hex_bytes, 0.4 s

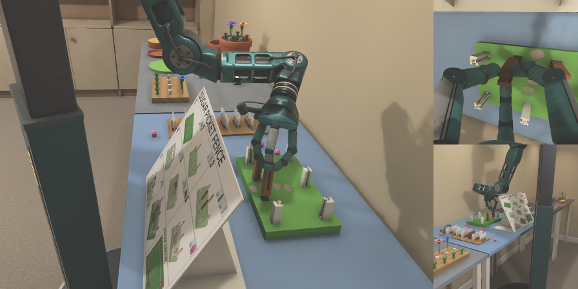R 145 433 647, -12 93 -35, 30 37 88, 17, tips 0 -18 151, 15 9 151, -14 8 151. Base. Camera 559, 3 51 86, 100 -5 0

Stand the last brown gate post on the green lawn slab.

80580185480480982CFA38007DD80F8338198257BA82F823800800800
